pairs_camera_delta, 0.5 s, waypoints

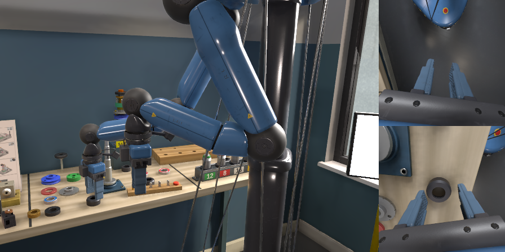R -348 246 1099, -2 97 24, 70 18 -69, 57. L -134 160 794, -2 97 23, 33 22 -92, 30. Base. Camera 548, 2 -97 -24

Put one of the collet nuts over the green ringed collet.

R: position x=-8 y=+21 z=+7 | L: position x=+0 y=+0 z=+0 | base forward=+0 left=+0 turn_left=+0.0
